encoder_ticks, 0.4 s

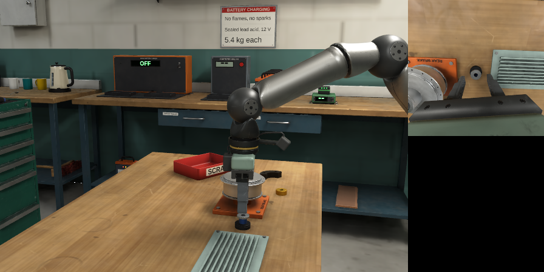R joints -1 33 28 83 -16 68 25, 576 198 59, 0 0 -100, -13 99 0, 50. Torso joints 395. Camera 418 1104 406, 26 -94 -21, -96 -27 0
2031,2427,2368,2991,1865,2821,2327,50,395

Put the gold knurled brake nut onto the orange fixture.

2032,2430,2370,2997,1863,2812,2330,50,395
